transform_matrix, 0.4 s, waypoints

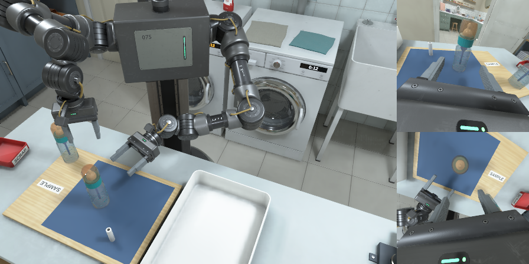R 541 -267 268, 1 0 -100, 9 -100 0, 68. L 533 -182 114, 62 -77 -18, -78 -63 0, 82. Base. Camera 1243 -16 920, -71 9 -69, 14 99 -1
right matrix: 0.996 0.086 0.007 0.541 0.086 -0.996 -0.002 -0.267 0.006 0.003 -1.000 0.268; gripper: 0.068
left matrix: 0.108 -0.780 0.616 0.533 -0.138 -0.625 -0.768 -0.182 0.984 -0.002 -0.176 0.114; gripper: 0.082
base: 0.000 0.000 0.000

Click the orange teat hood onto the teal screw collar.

done
